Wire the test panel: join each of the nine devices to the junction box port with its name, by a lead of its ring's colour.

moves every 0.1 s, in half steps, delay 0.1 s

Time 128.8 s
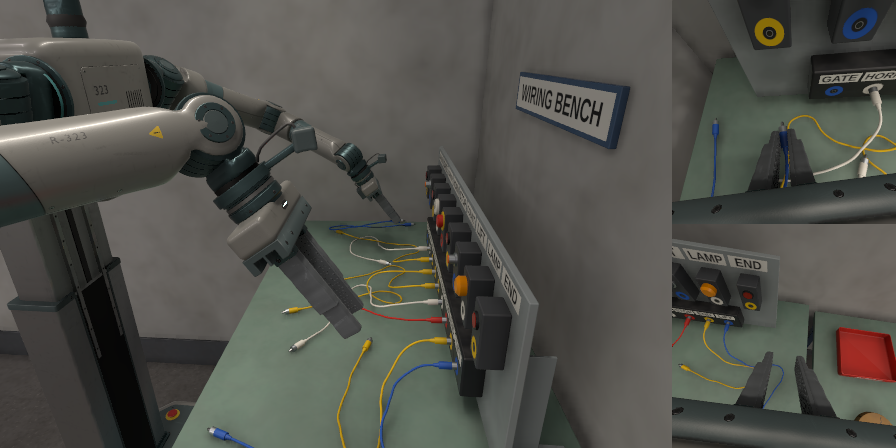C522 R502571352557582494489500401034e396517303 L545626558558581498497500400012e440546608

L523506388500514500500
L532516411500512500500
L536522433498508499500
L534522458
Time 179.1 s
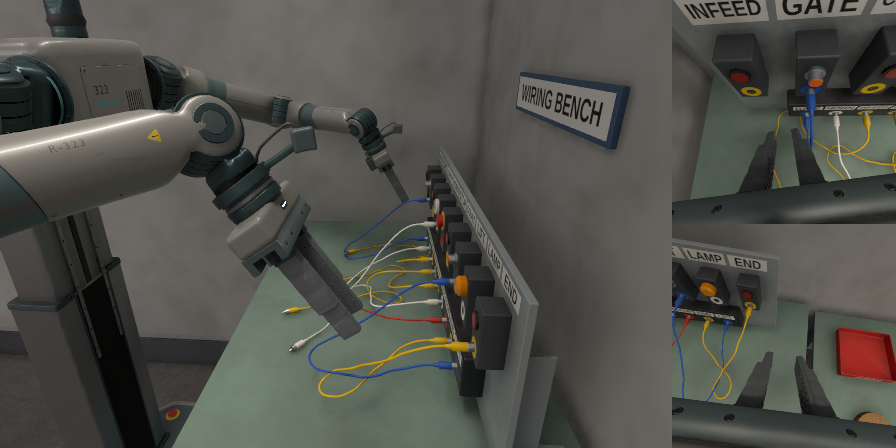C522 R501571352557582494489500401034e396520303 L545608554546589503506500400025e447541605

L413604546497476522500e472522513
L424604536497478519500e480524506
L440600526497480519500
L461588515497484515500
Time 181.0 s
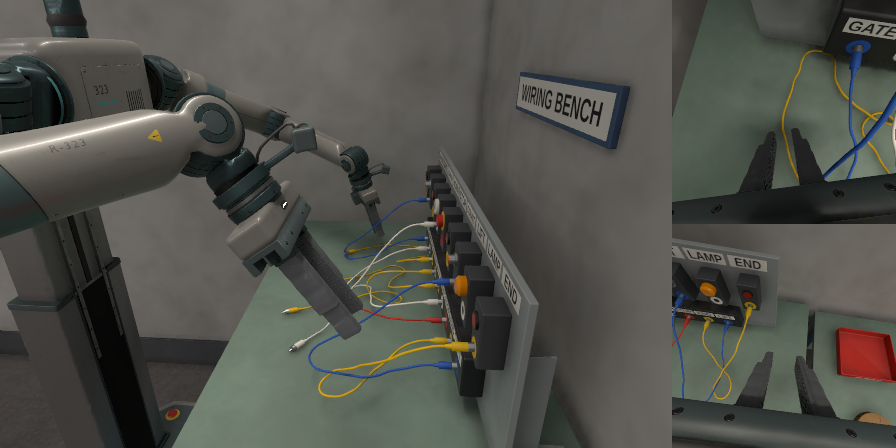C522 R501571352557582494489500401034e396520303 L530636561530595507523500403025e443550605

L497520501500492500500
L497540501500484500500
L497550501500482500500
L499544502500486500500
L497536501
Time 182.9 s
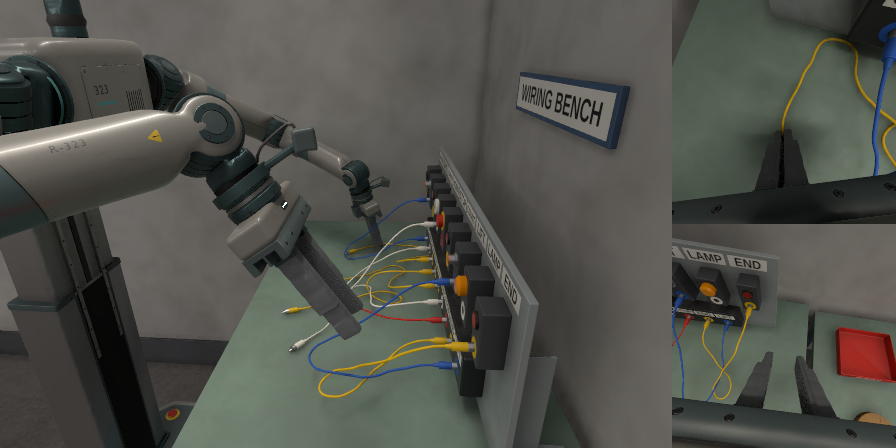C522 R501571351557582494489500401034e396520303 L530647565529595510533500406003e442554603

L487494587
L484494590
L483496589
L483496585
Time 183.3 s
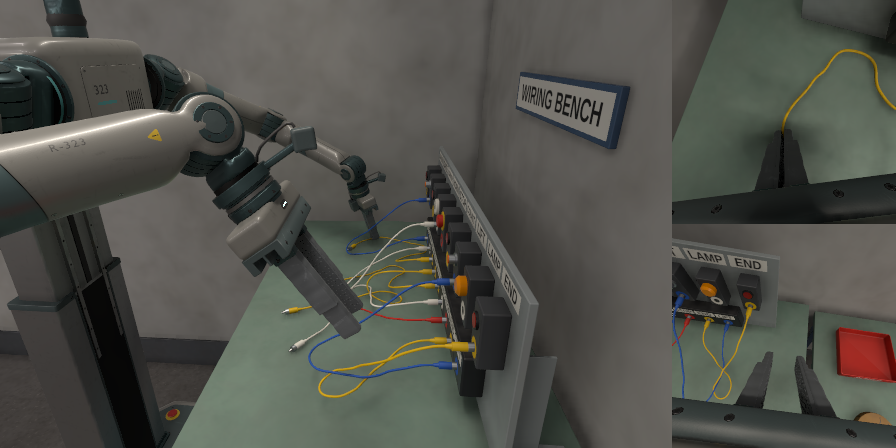C522 R501570352557582494489500401034e396520303 L527647580529595510533500406003e437550609

L484496576
L487496561501500498532
L489498538
L495498518
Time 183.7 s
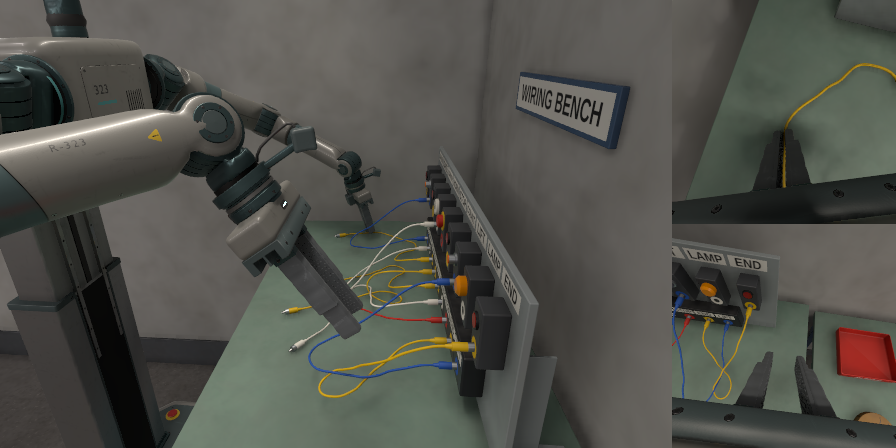C522 R501570352557582494489500401034e396520303 L525646592529595510533500405034e432547613

hold
L501494503
L516484505
L533468512
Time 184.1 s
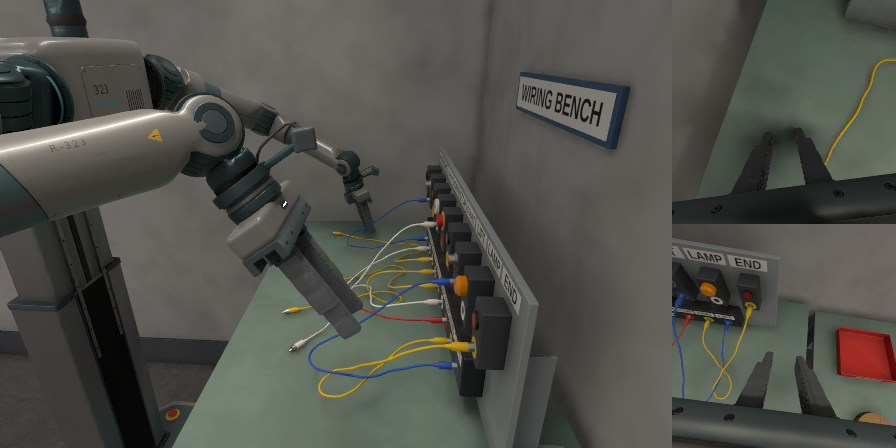C522 R501571352557582494489500401034e396520303 L525646593529595510533500406035e432547613

L542440513
L539416513
L525404509
L513410506e505464510
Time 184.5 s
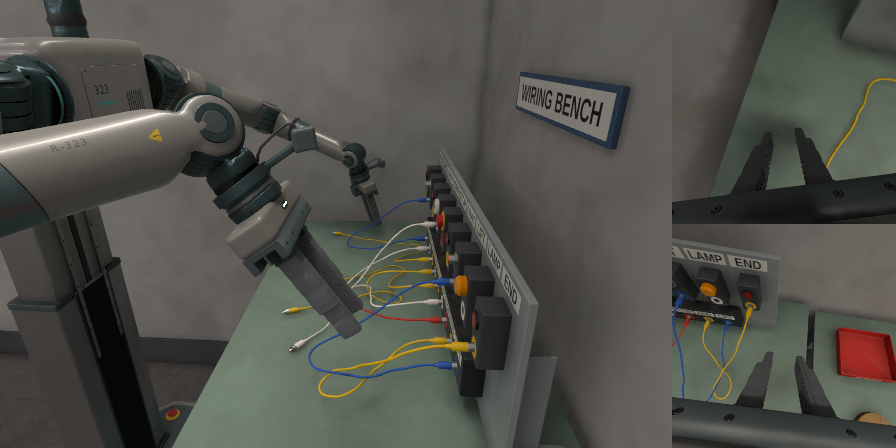C522 R502571352557582494489500401034e396520303 L532636596529595511533500406035e435543613

L503438502e505472508
L500468500
hold
hold
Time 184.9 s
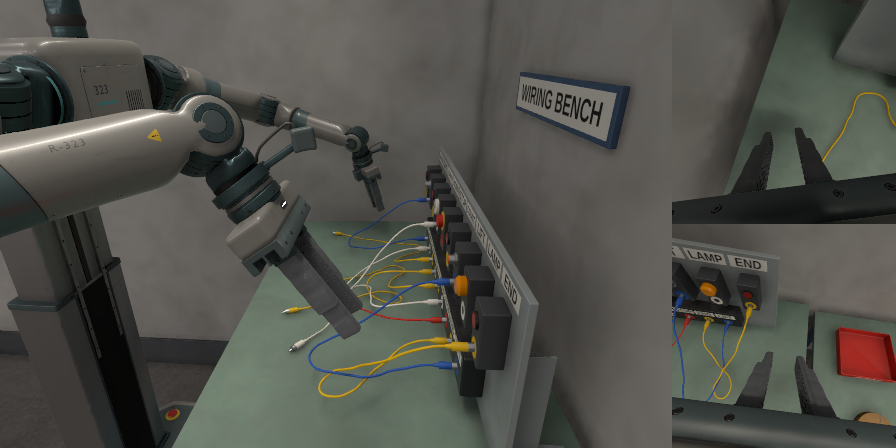C522 R501570352557582494489500401034e396520303 L533626596529595511533500406035e435539614

hold
hold
L478478500500496500500
L460460503500490500500
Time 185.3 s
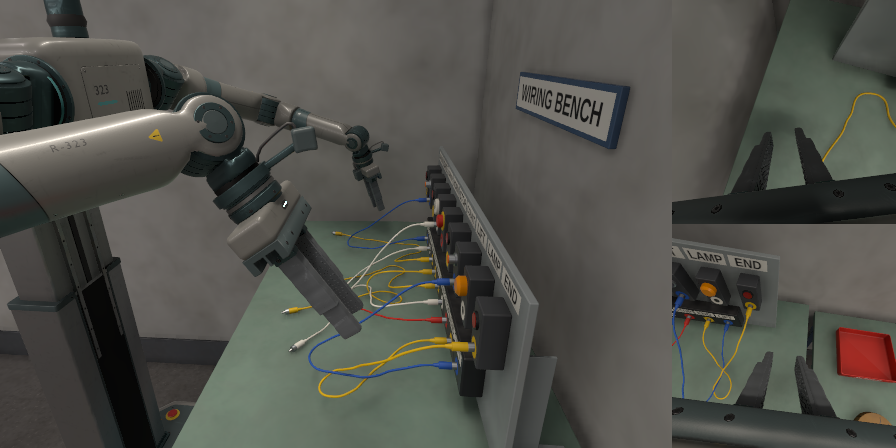C522 R501571352557582494489500401034e396520303 L532626596529595511533500406035e434539615

L452454504499478497500
L455462504499466497500
L458470502499458497500
L462472504502454497500
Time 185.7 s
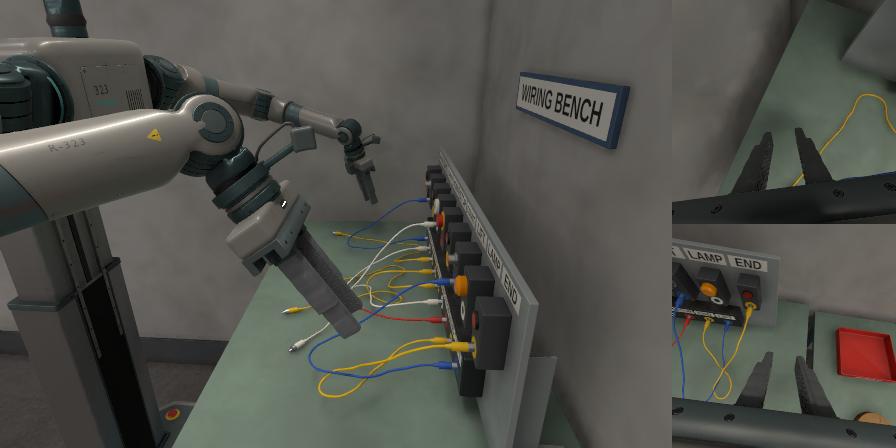C522 R501570352557582494489500401034e396520303 L525619597529595516549500413035e429535619

L460474503504452498500
L458474502504452498500
L457474501504452498500
L456476502502452497500
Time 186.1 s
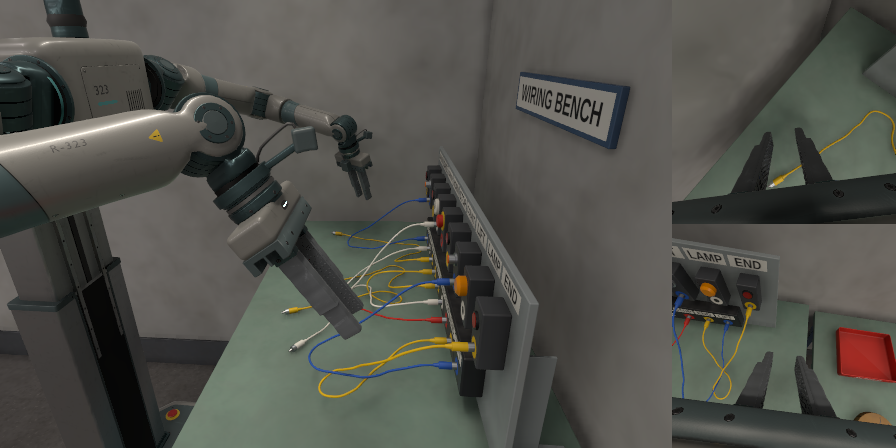C522 R501571352557582494489500401034e396520303 L518615597524594525572500430035e428534620

L456478502502454497500
L454480501504454498500
L453482498503454499500
L454482497503452499500
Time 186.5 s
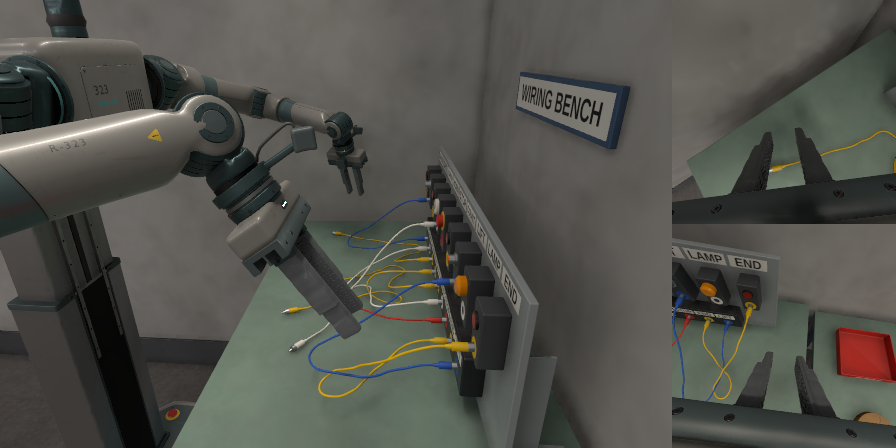C522 R501570352557582494489500401034e396520303 L511611597518593533588500453035e427534620

L454482497503452499500
L453484496504452501500e514502493
L449488493504452501500
L451492492504452501500
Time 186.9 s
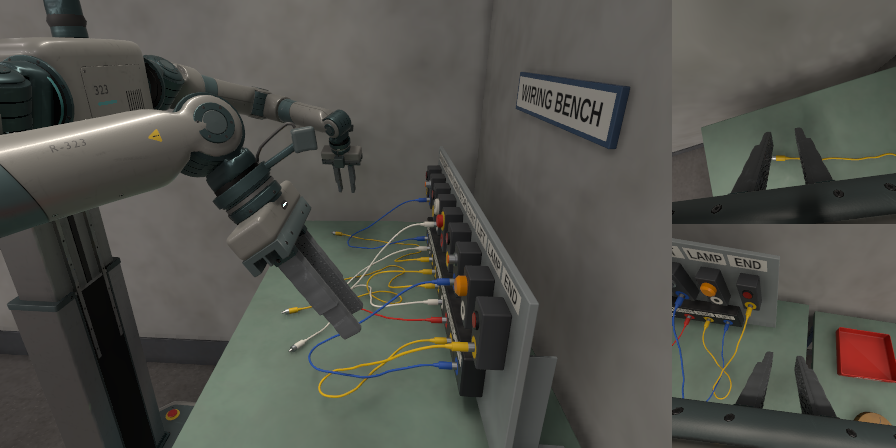C522 R501571352557582494489500401034e396520303 L503609597508592538598500480035e428534619

L454500487506454499500
L458508484504454501500
L469520482504454501500
L479530481504452501500
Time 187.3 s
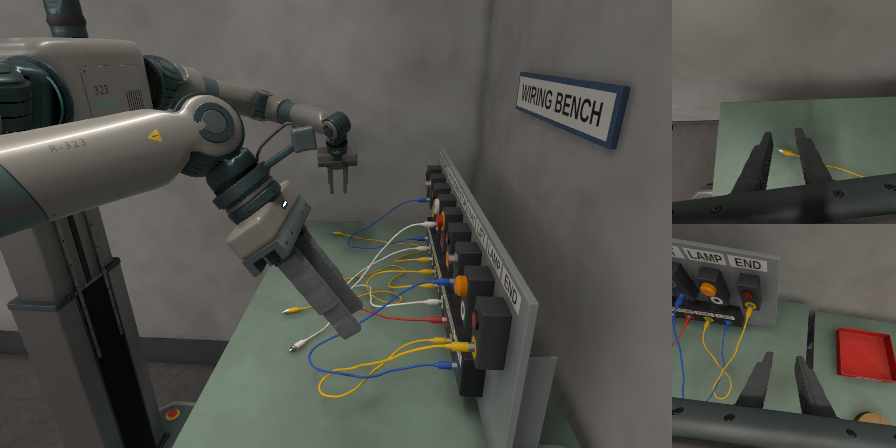C522 R501570352557582494489500401034e396520303 L496610594497591541600500507035e431537618

L488536482504452501500
L495538482503452502500
L498538484503454502500
L499540487503454502500
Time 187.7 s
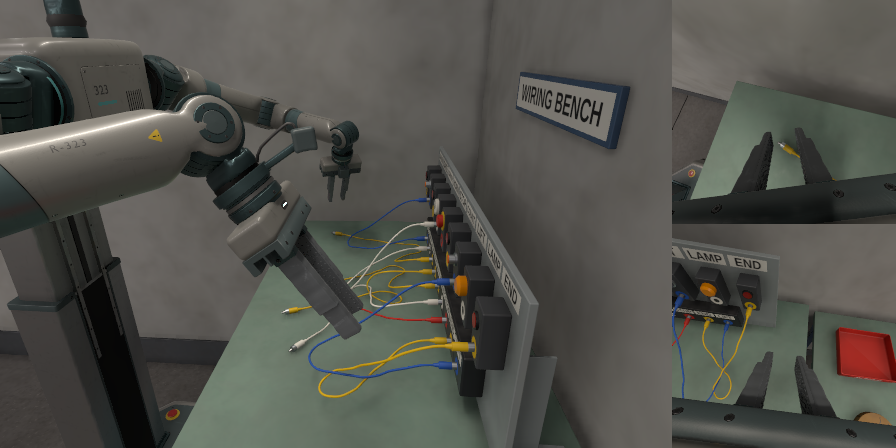C522 R501571352557582494489500401034e396520304 L495617591484590541593500536035e436543612

L500540488504454501500
L500540488504452501500
L500540488503454502500e531530463
L501540491503454502500
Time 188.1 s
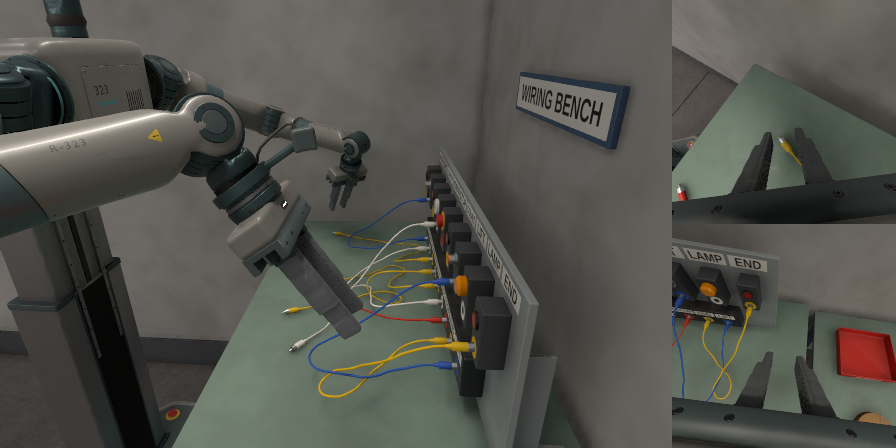C522 R501570352557582494489500401034e396520303 L495624589472589536580500560035e441550606

L501540491503454502500
L498540492503456502500
L499542494503466502500
L499542497502480501500
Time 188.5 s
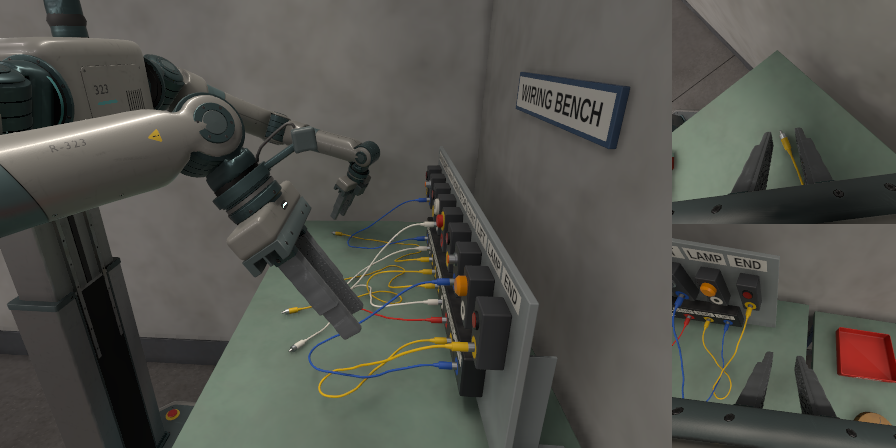C522 R501571352557582494489500401034e396520303 L495631588462587529562500579035e444554601

L499530497
L498516499
hold
hold
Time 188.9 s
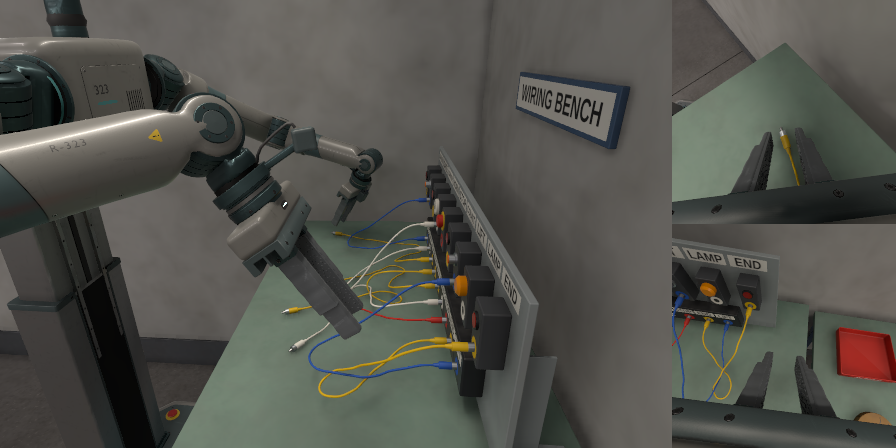C522 R501571352557582494489500401034e396520303 L495636588460587528559500581035e445556599

hold
L497520501
L498540499
L498552499
L498546499
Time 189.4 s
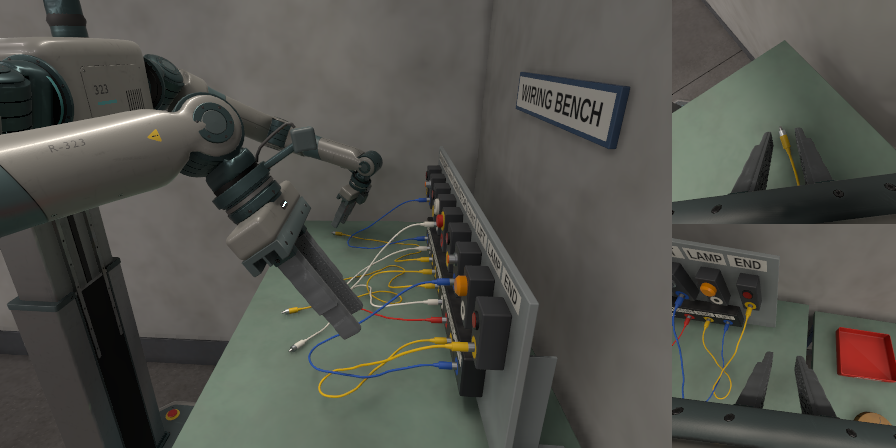C522 R501571352557582494489500401034e396520303 L495640588460587528559500581035e445559597

L497536501
L497528501
hold
L498506499
